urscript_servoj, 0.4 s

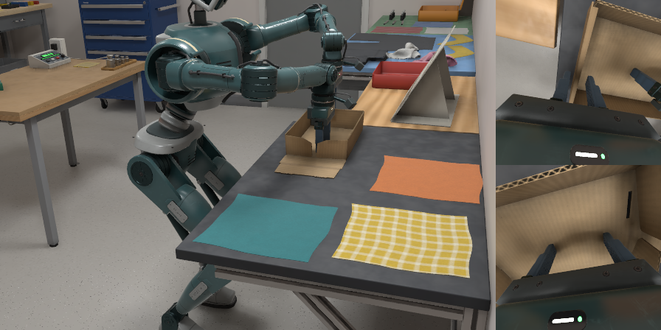R joints 93 23 -98 100 -89 82 -105, 432 -48 795, 0 0 -100, 4 -100 0, 89. L joints 107 40 -104 112 101 -83 71, 411 142 855, 0 0 -100, 1 -100 0, 30. Torso joints 256. Base. Camera 809 -1572 1358, -35 86 -37, 93 36 -4
servoj([1.6173, 0.4033, -1.7140, 1.7429, -1.5538, 1.4391, -1.8411]) # right
rq_move(48) # right
servoj([1.8637, 0.7040, -1.8140, 1.9612, 1.7593, -1.4399, 1.2317]) # left
rq_move(186) # left
set_torso([0.256])
set_base([0.000, 0.000, 0.0000])

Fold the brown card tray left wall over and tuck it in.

servoj([1.6150, 0.4032, -1.7168, 1.7422, -1.5575, 1.4368, -1.8420]) # right
rq_move(47) # right
servoj([1.8852, 0.6779, -1.7881, 1.9196, 1.7957, -1.4810, 1.2181]) # left
rq_move(200) # left
